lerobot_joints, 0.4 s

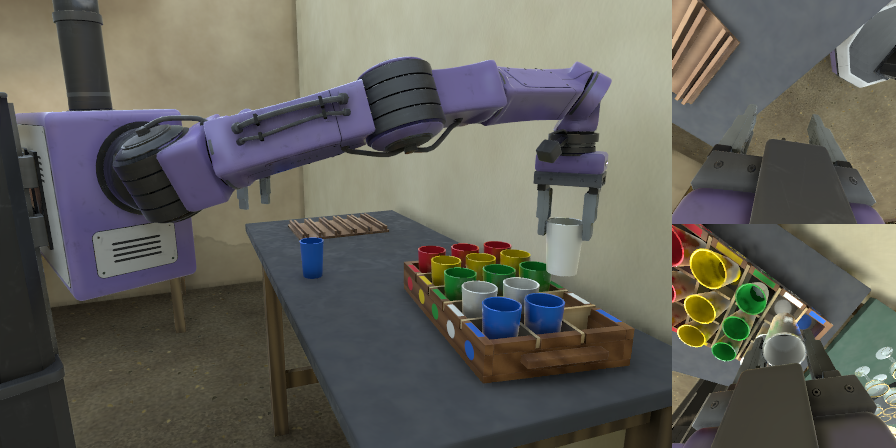R joints 114 46 56 47 -32 -109 16, 609 -487 183, 0 0 -100, 26 -96 0, 54. L joints 68 62 122 99 -51 -130 6, 512 333 129, 0 0 -100, -96 -26 0, 74. Torso joints 693. Base. Camera -138 -830 384, 61 75 -24, 77 -63 -3
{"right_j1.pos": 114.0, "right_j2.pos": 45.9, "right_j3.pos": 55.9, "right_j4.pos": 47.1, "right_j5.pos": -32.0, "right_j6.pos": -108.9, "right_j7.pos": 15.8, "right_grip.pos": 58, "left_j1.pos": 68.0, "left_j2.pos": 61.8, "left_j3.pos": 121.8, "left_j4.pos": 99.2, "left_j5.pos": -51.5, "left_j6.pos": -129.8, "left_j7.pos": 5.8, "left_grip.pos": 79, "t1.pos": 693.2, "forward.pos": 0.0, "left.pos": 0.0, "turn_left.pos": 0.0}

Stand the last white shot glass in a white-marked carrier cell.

{"right_j1.pos": 110.9, "right_j2.pos": 47.0, "right_j3.pos": 55.0, "right_j4.pos": 49.0, "right_j5.pos": -34.6, "right_j6.pos": -102.7, "right_j7.pos": 13.5, "right_grip.pos": 52, "left_j1.pos": 68.0, "left_j2.pos": 61.7, "left_j3.pos": 121.7, "left_j4.pos": 99.2, "left_j5.pos": -51.5, "left_j6.pos": -129.9, "left_j7.pos": 5.9, "left_grip.pos": 79, "t1.pos": 693.1, "forward.pos": 0.0, "left.pos": 0.0, "turn_left.pos": 0.0}
